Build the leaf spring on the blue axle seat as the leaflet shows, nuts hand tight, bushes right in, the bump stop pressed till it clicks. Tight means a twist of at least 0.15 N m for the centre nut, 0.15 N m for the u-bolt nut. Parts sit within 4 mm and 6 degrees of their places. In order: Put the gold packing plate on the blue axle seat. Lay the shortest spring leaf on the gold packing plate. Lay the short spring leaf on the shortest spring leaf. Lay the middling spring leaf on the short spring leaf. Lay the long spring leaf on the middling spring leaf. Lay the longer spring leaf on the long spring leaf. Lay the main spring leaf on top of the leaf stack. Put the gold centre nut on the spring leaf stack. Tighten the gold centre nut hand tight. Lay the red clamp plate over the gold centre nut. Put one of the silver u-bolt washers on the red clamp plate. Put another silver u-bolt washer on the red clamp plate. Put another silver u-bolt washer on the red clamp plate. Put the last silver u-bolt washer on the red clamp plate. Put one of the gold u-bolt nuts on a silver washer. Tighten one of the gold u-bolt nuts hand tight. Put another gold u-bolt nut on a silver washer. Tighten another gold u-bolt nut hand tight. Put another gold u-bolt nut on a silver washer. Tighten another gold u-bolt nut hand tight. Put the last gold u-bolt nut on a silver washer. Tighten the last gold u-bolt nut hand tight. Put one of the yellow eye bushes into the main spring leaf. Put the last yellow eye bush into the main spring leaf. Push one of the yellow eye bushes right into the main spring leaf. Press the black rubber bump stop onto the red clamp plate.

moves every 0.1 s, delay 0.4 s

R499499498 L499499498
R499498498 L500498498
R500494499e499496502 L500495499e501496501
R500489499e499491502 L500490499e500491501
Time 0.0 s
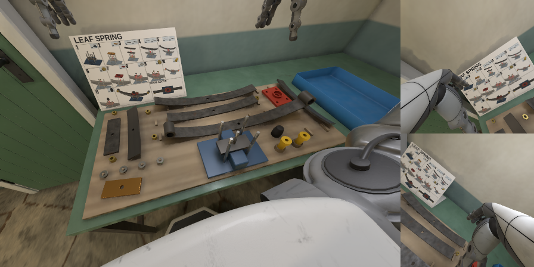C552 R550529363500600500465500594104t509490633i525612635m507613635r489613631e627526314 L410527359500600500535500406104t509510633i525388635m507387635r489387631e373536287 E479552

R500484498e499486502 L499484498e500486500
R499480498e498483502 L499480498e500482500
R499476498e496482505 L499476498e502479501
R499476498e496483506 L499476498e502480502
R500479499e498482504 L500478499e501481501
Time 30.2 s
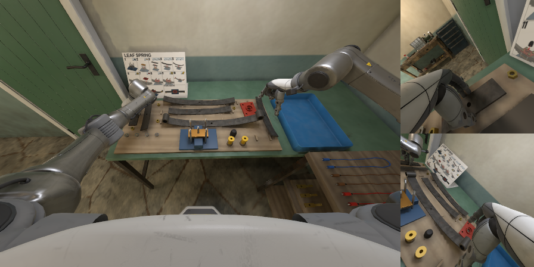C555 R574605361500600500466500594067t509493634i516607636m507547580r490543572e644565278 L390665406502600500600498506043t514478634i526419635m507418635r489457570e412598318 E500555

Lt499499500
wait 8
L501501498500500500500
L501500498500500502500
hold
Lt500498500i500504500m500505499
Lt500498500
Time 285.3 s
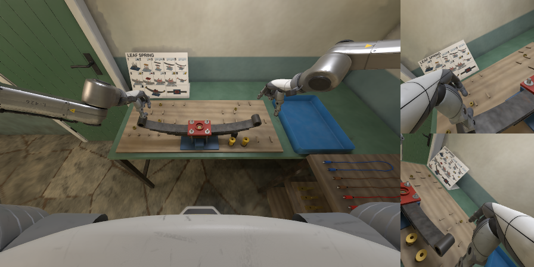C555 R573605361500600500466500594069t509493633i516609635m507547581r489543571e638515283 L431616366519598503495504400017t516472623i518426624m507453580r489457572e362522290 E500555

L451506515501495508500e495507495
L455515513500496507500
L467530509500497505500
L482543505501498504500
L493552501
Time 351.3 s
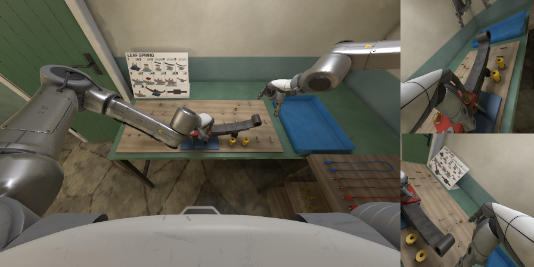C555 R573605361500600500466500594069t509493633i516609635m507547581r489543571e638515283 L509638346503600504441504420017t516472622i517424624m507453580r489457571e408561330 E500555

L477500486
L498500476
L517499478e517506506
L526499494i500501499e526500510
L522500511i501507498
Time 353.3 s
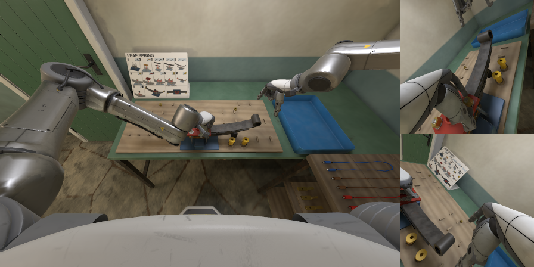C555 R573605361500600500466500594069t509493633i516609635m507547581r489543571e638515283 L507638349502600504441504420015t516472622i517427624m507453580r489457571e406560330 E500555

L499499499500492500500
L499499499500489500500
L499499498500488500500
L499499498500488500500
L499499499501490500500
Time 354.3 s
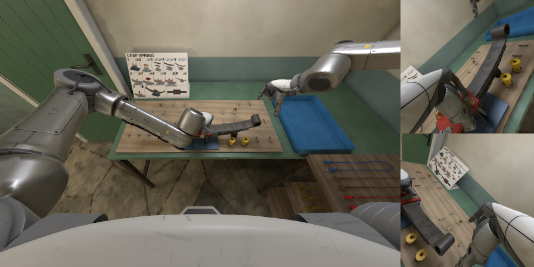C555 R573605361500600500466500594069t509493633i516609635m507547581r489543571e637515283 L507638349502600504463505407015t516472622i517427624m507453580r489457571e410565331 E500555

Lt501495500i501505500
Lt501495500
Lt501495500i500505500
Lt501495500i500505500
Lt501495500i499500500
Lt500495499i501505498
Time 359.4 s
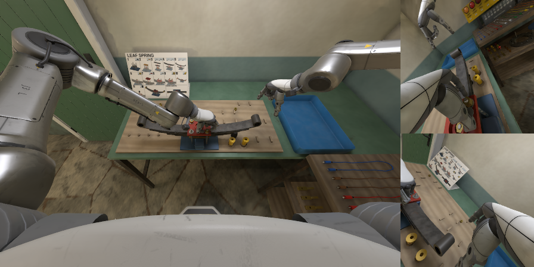C555 R573605361500600500466500594069t509493633i516609635m507547581r489543571e637515283 L507637349504600502404504473016t516472622i517427624m507452576r489455567e407542331 E500555

L499499499500497500500
L499499499500494500500
L499499499500490500500
L499499499500486500500
L499500499500484500500
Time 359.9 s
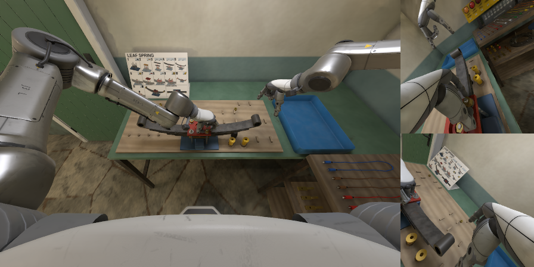C555 R573605361500600500466500594069t509493633i516609635m507547581r489543571e637515283 L507637349504600501404504472016t516472622i517427624m507453580r489457571e406543331 E500555

L499500498500483500500
L499499498501482500500e497518498
L499499499501481499500
L499499499501481500500
L499500498500482500500e506514501
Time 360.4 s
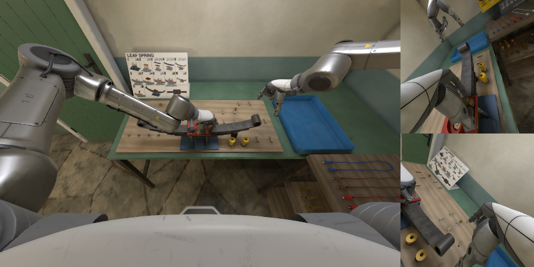C555 R573605361500600500466500594069t509493633i516609635m507547581r489543571e638515283 L507638349503600502414504449016t516472622i517427624m507453580r489457571e403551330 E500555

L500500498500482500500
L500500499500482500500
L500499499501482500500
L499499498501482501500e514508504
L499499498500481501500
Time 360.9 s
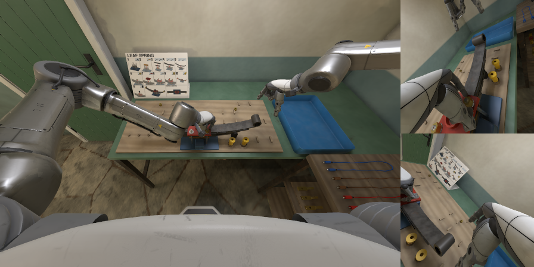C555 R573605361500600500466500594069t509493633i516609635m507547581r489543571e638515283 L507638349503600503436504423016t516472622i517427624m507453580r489457571e404560329 E500555

L500499499500482501500
L500500499500483500500
L499500499501485500500
L499500499501488501500
L499500498500492501500e512500503
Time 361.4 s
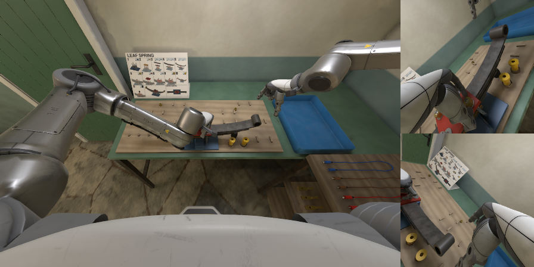C555 R573605361500600500466500594069t509493633i516609635m507547581r489543571e637515283 L507637349502600504465504406016t516472622i517427624m507453580r489457571e411565331 E500555

L500499498
L500499499500499500500
hold
Lt500498500i500502500
Lt501495500i501505500
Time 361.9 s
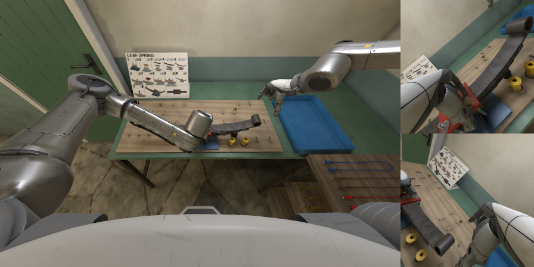C555 R572605361500600500466500594069t509493633i516609635m507547581r489543571e637515283 L507638349501600504483504402016t516472622i517427624m507453580r489457571e416568332 E500555

Lt501495500i501505500
Lt501495500i501505500
Lt501495500i500505500
Lt500498500i500505500
Li500501499
Lt501488496i502511495m500500499r500499498
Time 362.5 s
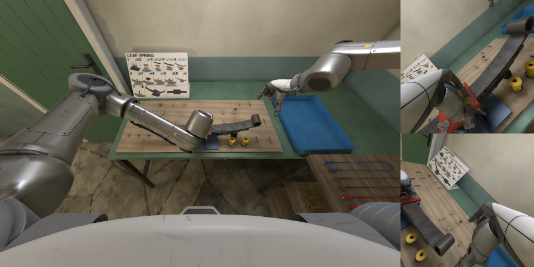C555 R572605361500600500466500594069t509493633i516609635m507547581r489543571e637515283 L507638349501600504483504402009t517467622i518431624m507453580r489457571e416568332 E500555

Lt502478491i504520488m500500497r500500497
Lt503471486i505526483m500500496r500500497
L499498499501501500500t503472487i504525484r500500497
L500498499501506500500t503471487i502526484m500500497r500500497
L499498500500512500500t504471487m500500497r500500497
L499498500500516500500t504471486m500500497r500499497
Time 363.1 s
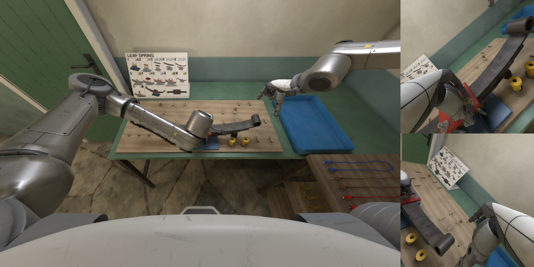C555 R573605361500600500466500594069t509493633i516609635m507547581r489543571e637515283 L507638349501600504483504402004t517464622i521435623m507453578r489457569e416568332 E500555

L499498500501516500500t504471486m500500497r500499497
L499498500501516499500t504471486m500500497r500499497
L499498500500517499500t504471486m500500497r500499497
L499498500500517499500t504471486m500499497e489488498
L499498500501516500500t504471486r500499499
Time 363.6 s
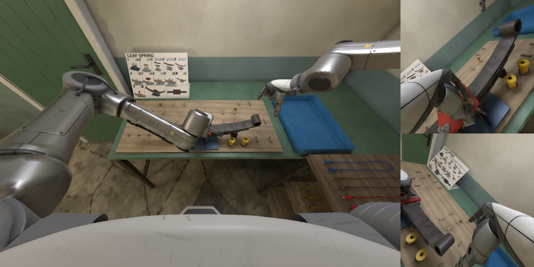C555 R573605361500600500466500594069t509493633i516609635m507547581r489543571e637515283 L507638349501600504467504406004t517464622i519435623m507453573r489456564e411565331 E500555

L499498500501510500500t504471486r500499499
Lt504471486m500499499
Lt504471486
Lt504471486
Lt504471486
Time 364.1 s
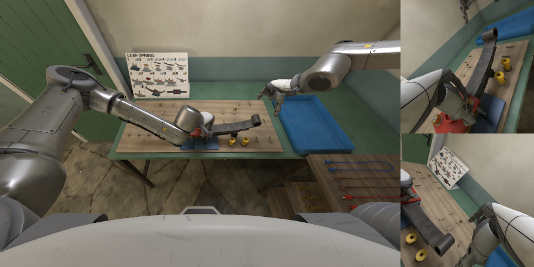C555 R573605361500600500466500594069t509493633i516609635m507547581r489543571e637515283 L507638349502600503443504418004t517464622i519435623m507452568r489454561e407561330 E500555

Lt504471486
Lt504471486
Lt504471486
Lt504471486
Lt504471486
Lt503478490i504520489
Lt501492497i501508497
Lt500501500i501500500
Li501499500
Lt500501500
Li500499500
Lt500502500i500497500
Lt499506499i499493499m500501504r500501503
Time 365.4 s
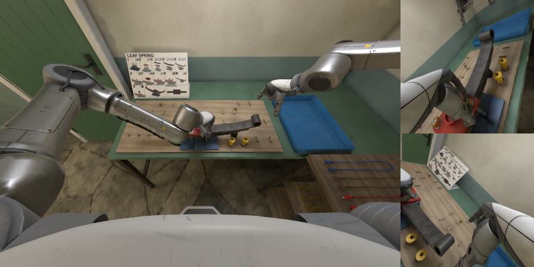C555 R573605361500600500466500594069t509493633i516609635m507547581r489543571e637515283 L507638349502600503442504418007t517466623i519434624m507451568r489454560e406561330 E500555

Lt499507499m500502507r500502506
Lt500504500i499497500m500502508r500503507
L499498499t500501500m500500507r500502507
L499491499t500499500m500500505
L499481499i499500500m500500504r500500503
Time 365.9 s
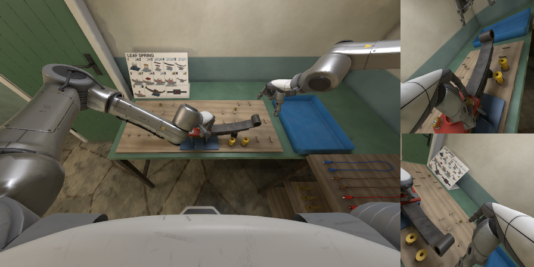C555 R573605361500600500466500594069t509493633i516609635m507547581r489543571e637515283 L507637349502600504442504419016t516472622i518427623m507453571r489455563e406561330 E500555

L499470498
L498463499e496470501
L491461507500498500500r500500501e492465499
L482468516500495500500e487469495
L473488525500492500500e481485493
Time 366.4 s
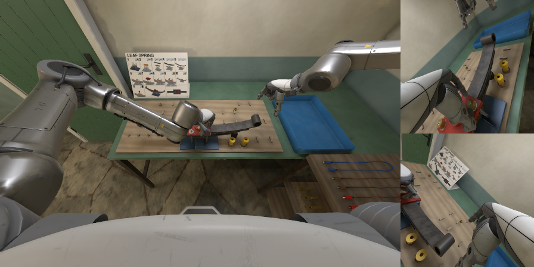C555 R573605361500600500466500594069t509493633i516609635m507547581r489543571e637515283 L507631349502600504442504419016t516472622i517427624m507453580r489457570e405556330 E500555

L467507532500490500500
L463520534500489500500
L463521535500488500500
L463521535500488500500
L464521534501489500500e490512494
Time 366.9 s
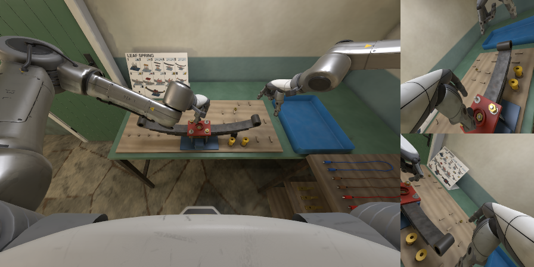C555 R572605361500600500466499594069t509493633i516609635m507547581r489543571e637515283 L497621359502600504451504413016t516472622i517427624m507453580r489457571e398546328 E500555

L464521534501489500500e492510495
L464521534501489500500
L464521534500488500500
L463521535501488500500
L464521535501489500500
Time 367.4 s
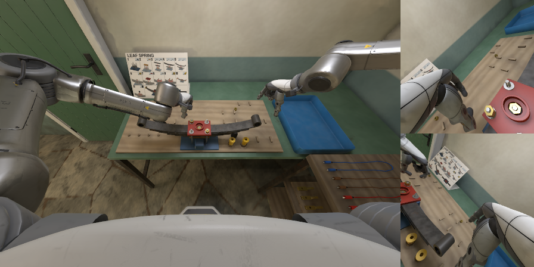C555 R573605361500600500466500594069t509493633i516609635m507547581r489543571e638515283 L479632378501600504470504405016t516472622i517427624m507453580r489457571e391551323 E500555

L464521534501489500500e503513500
L465521534501489500500
L464520535501488500500
L464521535501488500500
L465521534501489500500
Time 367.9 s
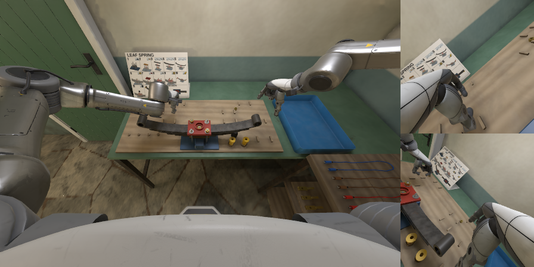C555 R573604361500600500466500594069t509493633i516609635m507547581r489543571e638515283 L460644397501600503490503401016t516472622i517427624m507453580r489457571e389558322 E500555

L465520534501489501500e519518506
L465520533501489501500e523518508
L468519532502489500500e526520508
L471517529502490500500
L478512522501493501500
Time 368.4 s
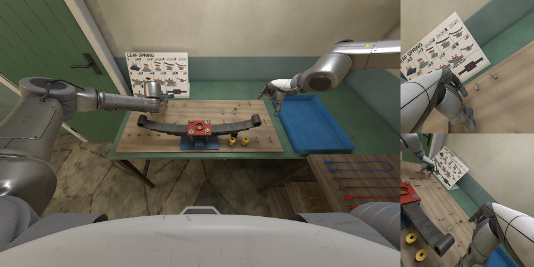C555 R573605361500600500466500594069t509493633i516609635m507547581r489543571e638515283 L441655415500600503510503401016t516472622i517427624m507453580r489457571e395567323 E500555

L485508514501495501500
L492504507
hold
hold
hold
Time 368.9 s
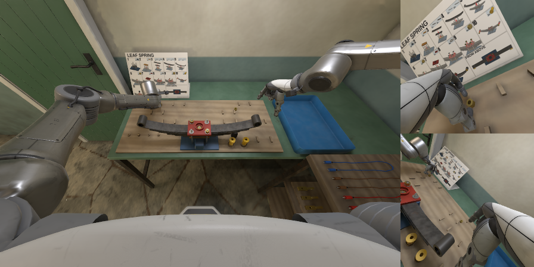C555 R573605360500600500466500594069t509493633i516609635m507547581r489543571e638515282 L428664429499600503525503403016t516472622i517427624m507453580r489457571e406575326 E500555

hold
hold
hold
hold
hold
hold
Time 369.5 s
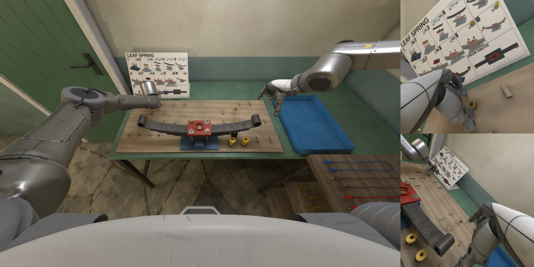C555 R573605360500600500466500594069t509493633i516609635m507547581r489543571e638515283 L427664430499600504526504403016t516472622i517427624m507453580r489457571e407576326 E500555

L500499498
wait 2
L500504497500499500500
L501509496
L501512497
L500511498
hold
L499501498
hold
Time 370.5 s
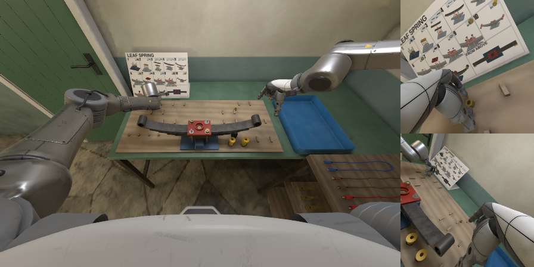C555 R573605360500600500466500594069t509493633i516609635m507547581r489543571e638515283 L428667430499600504526504404016t516472622i517427624m507453580r489457571e409578326 E500555

hold
Lt500499500i500502500
Lt501496500i501505500
hold
Lt501496500i501505500
Lt500496500i500505500
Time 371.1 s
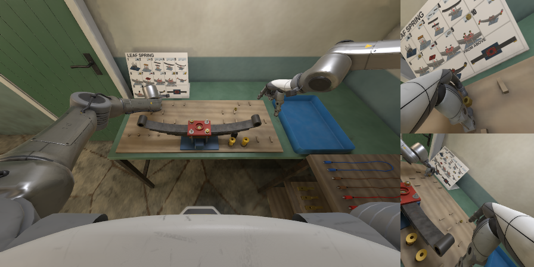C555 R573605360500600500466500594069t509493633i516609635m507547581r489543571e638515283 L428669429499600504526504404016t516472622i517427624m507453580r489457571e410580326 E500555

Lt500496500i500505500
Lt501496500i501505500
Lt500498500i500503499
Lt500495498i501506497m500500497r500499498
Lt501491497i502509495r500500497
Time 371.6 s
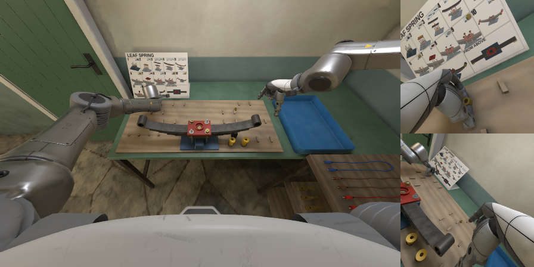C555 R573605360500600500466500594069t509493633i516609635m507547581r489543571e638515283 L428669429499600504526504404007t517467622i518434624m507453580r489457571e410580326 E500555

Lt501491497m500500496r500500497
Lt501490497i502509496m500500497r500500497
Lt501490497i501509496m500500497r500500497
Lt501490497m500500497r500500497
Lt501490497m500500497r500500497
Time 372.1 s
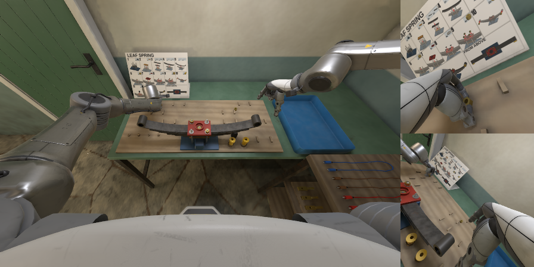C555 R573605360500600500466500594069t509493633i516609635m507547581r489543571e638515283 L428670429499600504526504404005t517466622i519436623m507453577r489457569e410580326 E500555

L499497498
L500492498t501490497m500500497r500499497
L502487496
L506484493t501490497m500499497r500499498
L511485489500499500500
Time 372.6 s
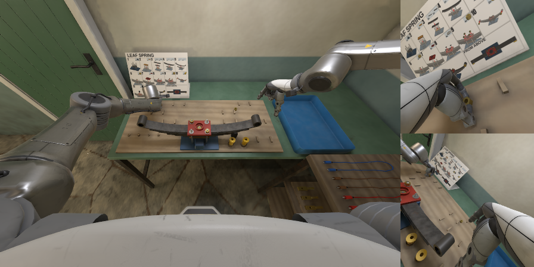C555 R573605360500600500466500594069t509493633i516609635m507547581r489543571e638515283 L428669429499600504526504404005t517465622i519436623m507453572r489457564e409580326 E500555

L515486485500498500500t501490497m500499498r500499499e494488502
L519486482500497499500
L522485481499497499500
L524485479499497500500t501490497m500499500r500499499
L526485477499497500500
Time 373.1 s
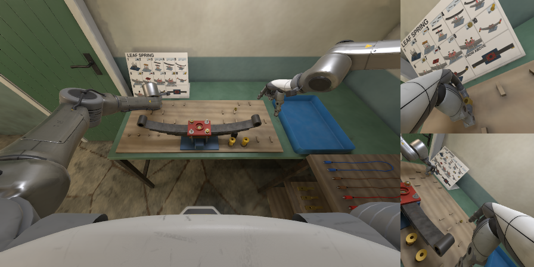C555 R573605360500600500466500594069t509493633i516609635m507547581r489543571e638515283 L431663427499600505527505404005t517465622i519436623m507452569r489455562e404574326 E500555

L527484476499497500500
L529482475499496500500e504490504
L531481474499496500500e506489505
L533481472499496500500e509492506
L534480471499496500500e510492506
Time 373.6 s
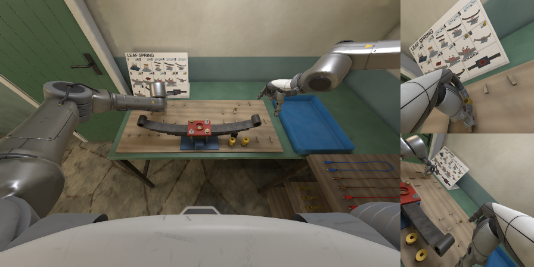C555 R573605360500600500466500594069t509493633i516609635m507547581r489543571e638515283 L443656416499600505533505406006t517465622i519436623m507451568r489454560e400569326 E500555

L535479470499496500500e514492508
L535480470499495500500e516493508
L535479471499495500500e519493509
L536479470499496500500
L536480470499496500500
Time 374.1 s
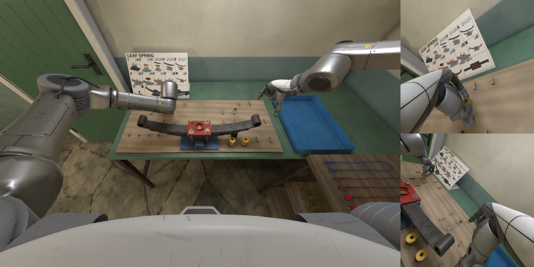C555 R573605361500600500466500594069t509493633i516609635m507547581r489543571e638515283 L460646403499600505539505408006t517465622i519436623m507451568r489454560e403564328 E500555

L535480470499495500500
L535481470499495500500e528496509
L536483469499496501500e531496509
L538489469499496501500e535501508
L538495468499495500500e536507506
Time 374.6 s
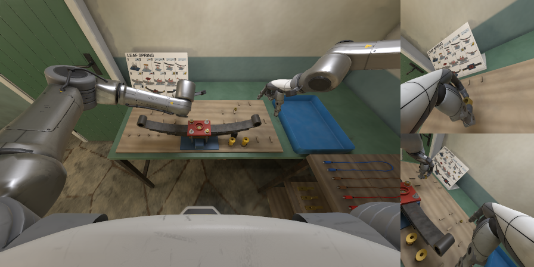C555 R573605361500600500466500594069t509493633i516609635m507547581r489543571e638515283 L479635388499600505547505412006t517465622i519436623m507451568r489454560e412561332 E500555

L536500470499495500500e535510504
L531502473499496500500e534508503
L524503479499497500500
L516502485e521498502
L508501491500499500500
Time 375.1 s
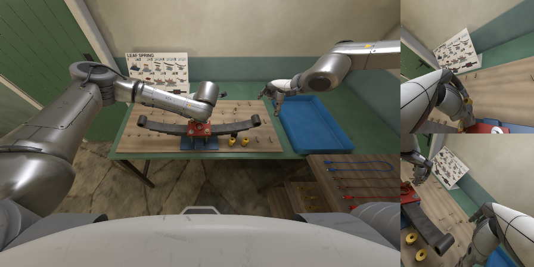C555 R572605361500600500466500594069t509493633i516609635m507547581r489543571e637515283 L498630372499600504554504416006t517465622i519436623m507451568r489454560e428562335 E500555

hold
hold
hold
hold
hold
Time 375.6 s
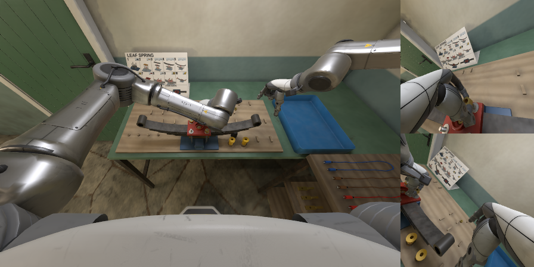C555 R572605361500600500466500594069t509493633i516609635m507547581r489543571e637515283 L507631364498600504558504418006t517465622i519436623m507451568r489454560e436562336 E500555

hold
hold
hold
L498499500
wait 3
L498503499
L498507499
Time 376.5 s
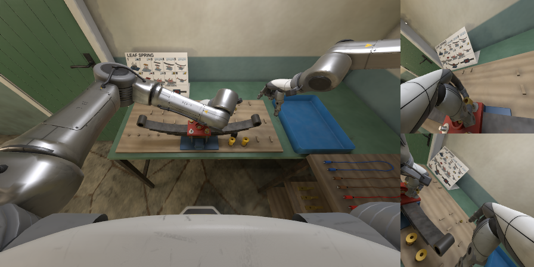C555 R572605361500600500466500594069t509493633i516609635m507547581r489543571e637515283 L507631365498600503558504418006t517465622i519436623m507451568r489454560e436562336 E500555

L498509499
L499509499
L499508499
L499507499
hold
hold
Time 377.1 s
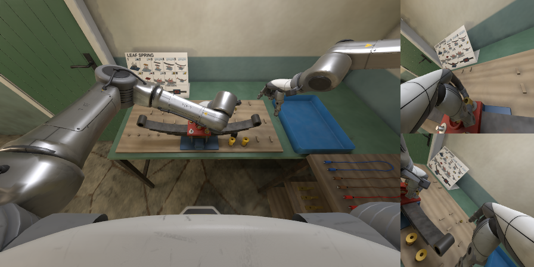C555 R572605361500600500466500594069t509493633i516609635m507547581r489543571e637515283 L507634365498600503558504418006t517465622i519436623m507451568r489454560e436565335 E500555

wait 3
Lt501495499i501504499
Lt500500499i500501500
Lt500501500i500499500
hold
Lt500501500i500499500
Li500499500
Lt499504500i499495500m500500501r500500501
Lt499506500i499493500m500501505r500502505
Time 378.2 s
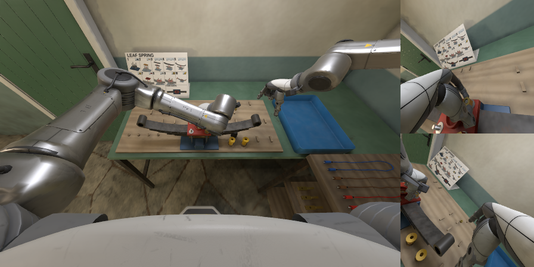C555 R572605361500600500466500594069t509493633i516609635m507547581r489543571e637515283 L507636365498600504558504418009t517468622i519434624m507451568r489454560e436566335 E500555

Lt499504500m500502508r500501506
Lt500501500m500502508r500501506
L499499499500499500500m499500506r500501506
L499499498500496500500m499500504
L499498498500495500500r500501503
L499498498500494501500
L497498496m500500501
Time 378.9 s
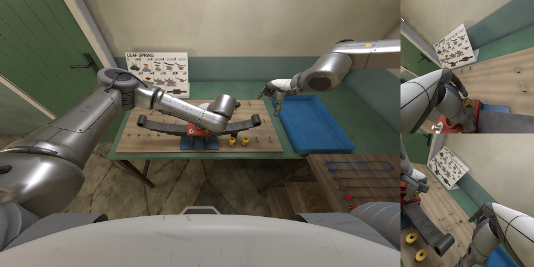C555 R572605361500600500466500594069t509493633i516609635m507547581r489543571e637515283 L507636365498600503558504418016t516473622i518427624m507453577r489455567e436566335 E500555

L493499493500498500500
L493499490e497494501
L499499486e504488502
L509499491e515485503
L519500505
